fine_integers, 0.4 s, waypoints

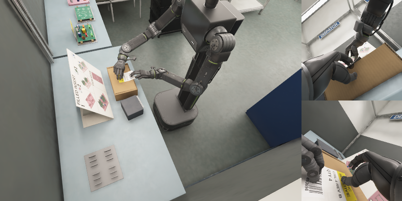R 583 -1 964, 32 53 -78, 41 67 62, 32, tips 20 17 104, 20 62 105, 5 62 106, -8 34 55, -18 32 50. L 481 -13 920, 85 -14 -50, -51 -4 -86, 26, tips 13 -32 102, 21 -69 106, 6 -71 106, -9 -36 53, -17 -33 46. Base. Camera 680 695 1839, -23 -45 -86, -94 35 7
58256,-134,96363,7607,27061,9424,3248,2038,1706,10436,1958,6208,10545,524,6221,10576,-791,3371,5502,-1826,3247,5024,48101,-1292,91982,-15980,16527,-10593,2574,1306,-3176,10247,2080,-6915,10592,595,-7106,10607,-864,-3562,5339,-1746,-3295,4650,0,0,0

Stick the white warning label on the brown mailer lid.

64313,42,95840,7613,27067,9433,4586,1568,339,10492,1957,6157,10544,523,6216,10579,-793,3372,5489,-1816,3248,5029,42340,4343,97114,-16081,16639,-10547,1262,1374,-3210,10286,1965,-5667,10504,540,-5967,10397,-862,-3565,5058,-1746,-3396,4584,0,0,0
